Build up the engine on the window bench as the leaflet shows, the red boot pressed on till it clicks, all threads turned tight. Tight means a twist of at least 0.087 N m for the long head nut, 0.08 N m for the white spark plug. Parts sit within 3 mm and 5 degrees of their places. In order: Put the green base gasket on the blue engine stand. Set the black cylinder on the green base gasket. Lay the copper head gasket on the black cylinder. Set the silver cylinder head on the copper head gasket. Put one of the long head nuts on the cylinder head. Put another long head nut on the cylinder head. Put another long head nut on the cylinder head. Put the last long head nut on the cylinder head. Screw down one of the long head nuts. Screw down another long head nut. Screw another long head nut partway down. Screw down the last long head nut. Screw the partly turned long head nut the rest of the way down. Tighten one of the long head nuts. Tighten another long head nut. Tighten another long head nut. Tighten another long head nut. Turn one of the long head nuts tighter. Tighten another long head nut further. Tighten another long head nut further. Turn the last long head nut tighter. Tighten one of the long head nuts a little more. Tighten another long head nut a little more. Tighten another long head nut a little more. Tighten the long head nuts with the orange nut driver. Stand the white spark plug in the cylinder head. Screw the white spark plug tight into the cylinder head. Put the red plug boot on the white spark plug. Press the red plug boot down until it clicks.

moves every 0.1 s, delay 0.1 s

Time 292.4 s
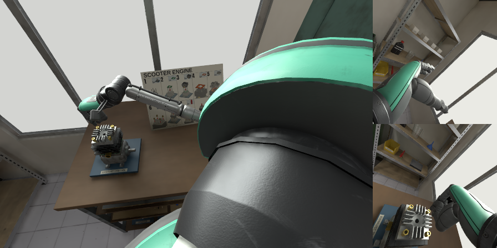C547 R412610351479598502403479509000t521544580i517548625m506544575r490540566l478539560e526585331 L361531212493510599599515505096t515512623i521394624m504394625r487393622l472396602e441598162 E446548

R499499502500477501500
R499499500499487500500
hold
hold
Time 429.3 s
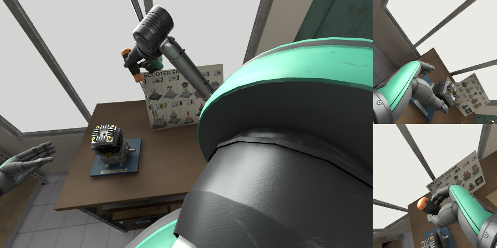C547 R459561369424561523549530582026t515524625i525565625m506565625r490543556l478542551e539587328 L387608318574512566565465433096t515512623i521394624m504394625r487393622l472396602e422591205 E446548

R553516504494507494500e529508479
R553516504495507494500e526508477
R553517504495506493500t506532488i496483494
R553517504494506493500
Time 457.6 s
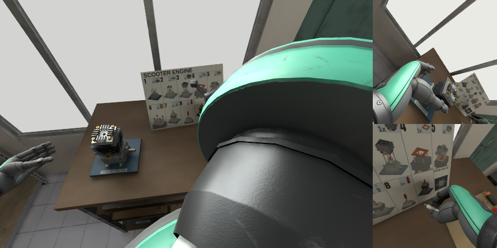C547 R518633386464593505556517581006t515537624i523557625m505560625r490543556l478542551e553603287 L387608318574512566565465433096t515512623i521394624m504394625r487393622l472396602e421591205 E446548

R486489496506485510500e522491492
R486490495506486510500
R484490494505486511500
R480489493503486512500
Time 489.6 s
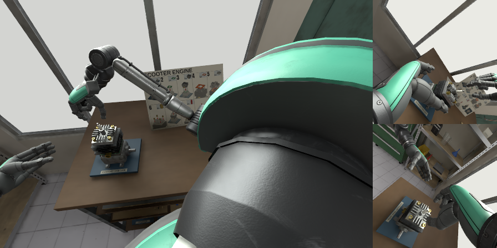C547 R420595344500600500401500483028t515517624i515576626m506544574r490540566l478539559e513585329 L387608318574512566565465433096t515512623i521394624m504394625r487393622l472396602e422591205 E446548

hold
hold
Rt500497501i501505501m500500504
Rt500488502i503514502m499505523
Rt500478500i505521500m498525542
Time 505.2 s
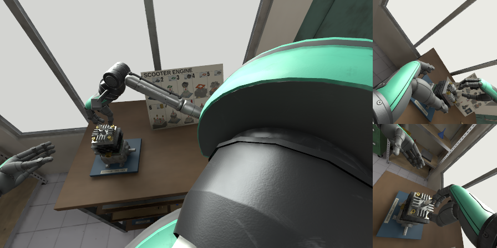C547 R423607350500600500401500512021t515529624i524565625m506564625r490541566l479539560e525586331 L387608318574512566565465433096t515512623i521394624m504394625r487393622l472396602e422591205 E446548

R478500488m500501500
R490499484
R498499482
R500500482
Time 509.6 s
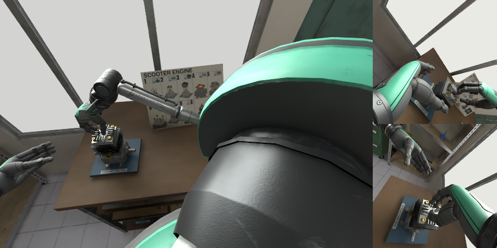C547 R422607339500600500401500513020t517529624i524564625m506564625r490541566l479539560e523588329 L387608318574512566565465433096t515512623i521394624m504394625r487393622l472396602e422591205 E446548

R505500519t498499500
R504501524
R504501525m498494497
R501500522m499495498
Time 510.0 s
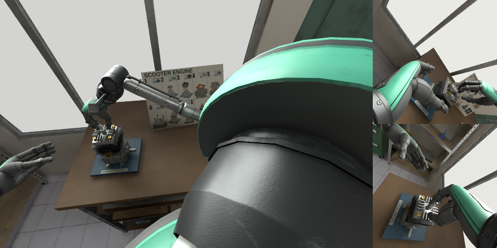C547 R423607345500600499401500512023t515529624i525567626m506566626r490541566l479539560e526587330 L387608318574512566565465433096t515512623i521394624m504394625r487393622l472396602e422591205 E446548

R489500512m500499499
R476500497
R479500487
R489499483
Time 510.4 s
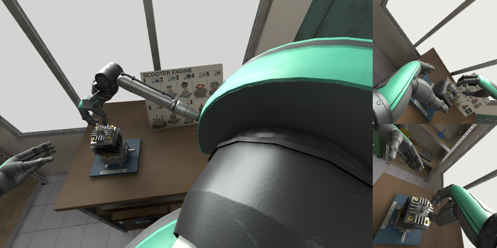C547 R417607348500600500401500512020t515529624i524565625m506564625r490541566l479539560e520586330 L386608318574512566565465433096t515512623i521394624m504394625r487393622l472396602e421591205 E446548

R497499483
R501500481t505502500
R512499480t509504500
R521499486t507506499
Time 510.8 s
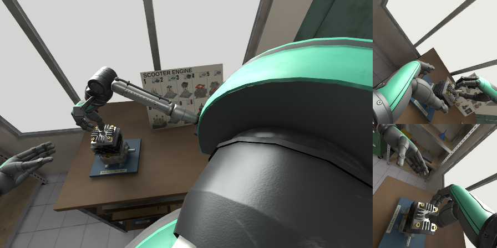C547 R416607341500600500401500512023t513526625i524564625m506564625r490541566l479539560e518587328 L386608318574512566565465433096t515512623i521394624m504394625r487393622l472396602e421591205 E446548

R519500499t501502500m500501501
R510500511t499500500
R505500519
R504500524
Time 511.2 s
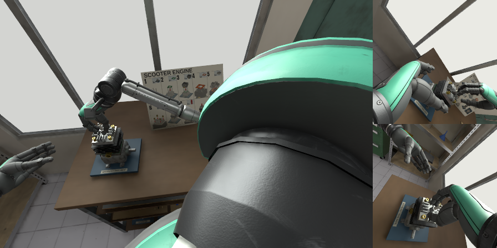C547 R423607341499600500401499512022t516529624i524564625m508568626r490541566l479539560e525588329 L387608318574512566565465433096t515512623i521394624m504394625r487393622l472396602e422591206 E446548

R504501525m498493498
R501500522m499494498
R488500513m500498499
R475500497
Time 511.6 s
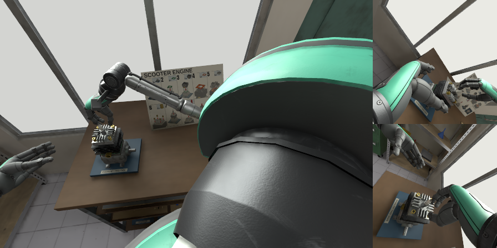C547 R423607350500600500401500512021t515529624i524566625m506564625r490541566l479539560e525586331 L387608318574512566565465433096t515512623i521394624m504394625r487393622l472396602e422591205 E446548

R479500487m501501500
R490499484
R497499483
R500500482t505502500
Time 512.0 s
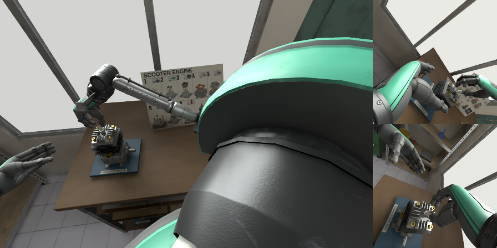C547 R416607345500600501401500513022t509527624i524564625m507564625r490541566l479539560e519586330 L387608318574512566565465433096t515512623i521394624m504394625r487393622l472396602e422591205 E446548

R506500489t509503500
R511499500t509506499
R509499506t502502500
R505500506
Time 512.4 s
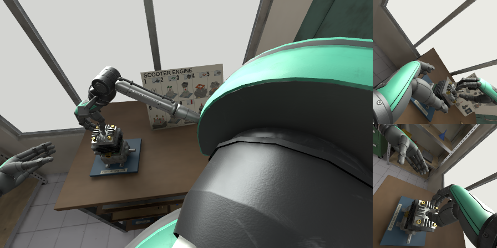C547 R419607343500600500401500513020t517529624i524564625m507564625r490541566l479539560e521587330 L387608318574512566565465433096t515512623i521394624m504394625r487393622l472396602e422591205 E446548

R502500504t498500500
R501500502
hold
hold
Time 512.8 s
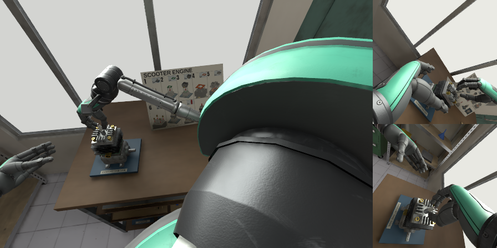C547 R420607344500600500401500513020t515529624i524564625m507564625r490541566l479539560e522587329 L387608318574512566565465433096t515512623i521394624m504394625r487393622l472396602e422591205 E446548

R505500488
R510500480500500499500
R510500491
R507500508m499499500
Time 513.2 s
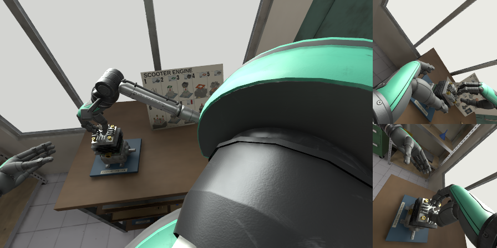C547 R422607339500600500401500512020t515529624i524564625m507565625r490541566l479539560e524588329 L387608318574512566565465433096t515512623i521394624m504394625r487393622l472396602e422591205 E446548

R504500518
R504500524
R504501526m498492498
R501501522m499494498
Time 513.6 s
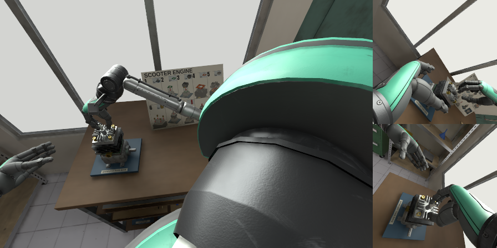C547 R424607345500600499401500512022t515529624i525567626m506567626r490541566l479539560e526586331 L387608318574512566565465433096t515512623i521394624m504394625r487393622l472396602e422591206 E446548

R489501514m500499499
R475500498m501501500
R478499487
R490499483
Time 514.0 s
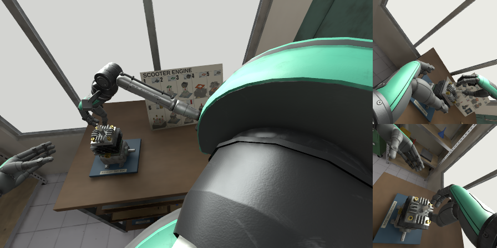C547 R417607348501600500401501512020t515529624i524565625m506564625r490541566l479539560e519585330 L386608318574512566565465433096t515512623i521394624m504394625r487393622l472396602e421591205 E446548

R498499482
R501500481
R512500480t509503501
R521499485t509506500
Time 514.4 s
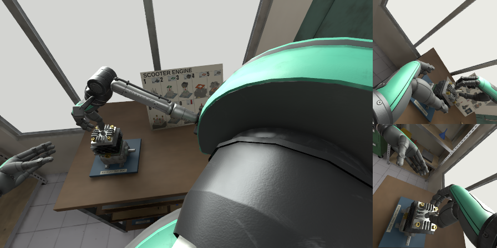C547 R417607341500600500401500512023t512527624i524564625m507564625r490541566l479539560e518586329 L386608318574512566565465433096t515512623i521394624m504394625r487393622l472396602e421591205 E446548

R519499499t502501500
R510500512
R505501518t498499500
R504501523
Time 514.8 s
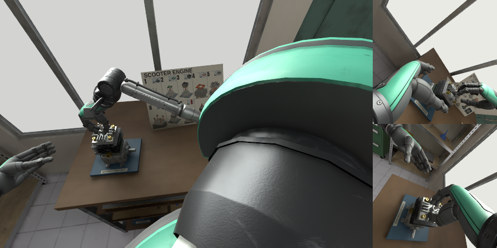C547 R423607341500600500401500512022t516529624i524564625m508568626r490541566l479539560e525587330 L387608318574512566565465433096t515512623i521394624m504394625r487393622l472396602e422591206 E446548

R504501526m498494498
R501501522m498493498
R489500514m499498500
R476499498m500500501
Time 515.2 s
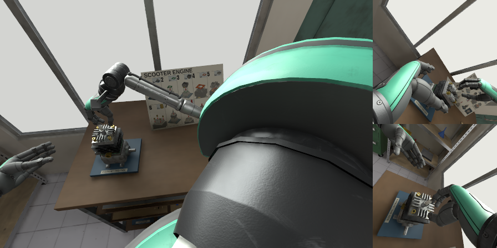C547 R423607350501600500401501512021t515529624i524566625m506564625r490541566l479539560e525585331 L387608318574512566565465433096t515512623i521394624m504394625r487393622l472396602e422591205 E446548

R479499487
R489500483
R497500482
R501500481
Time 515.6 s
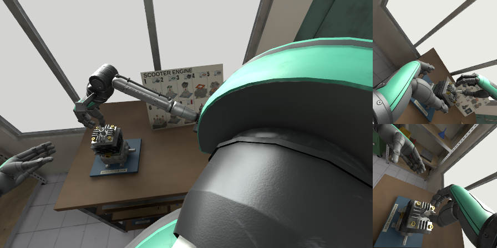C547 R416607345501600501401501513023t509526624i524564625m506564626r490541566l479539560e518585330 L387608318574512566565465433096t515512623i521394624m504394625r487393622l472396602e422591205 E446548

R512500481t509504500
R521499487t506506499
R519500499t501502500
R510500511t499500500
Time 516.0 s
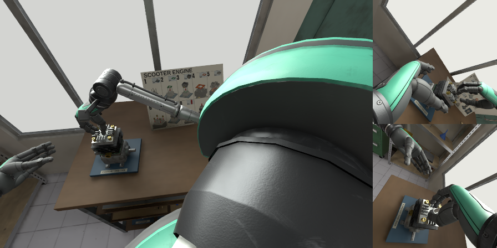C547 R422607339500600500401500512020t517529624i524564625m506564626r490541566l479539560e523587329 L387608318574512566565465433096t515512623i521394624m504394625r487393622l472396602e422591205 E446548

R505500518
R504500524m499498499
R504501526
R501501522m499494497
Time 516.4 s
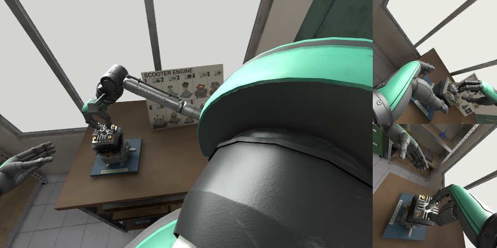C547 R423607345500600499401500512023t515529624i525567626m507566626r490541566l479539560e526586331 L387608318574512566565465433096t515512623i521394624m504394625r487393622l472396602e422591206 E446548

R489501513m500499499
R476500497
R479499487m500501501
R489499484
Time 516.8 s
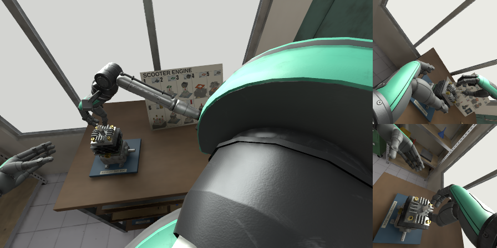C547 R417607348501600500401501512020t515529624i524565625m506564625r490541566l479539560e520585331 L386608318574512566565465433096t515512623i521394624m504394625r487393622l472396602e421591205 E446548

R497499482
R501500481
R512500481t509504500
R521499486t507506499
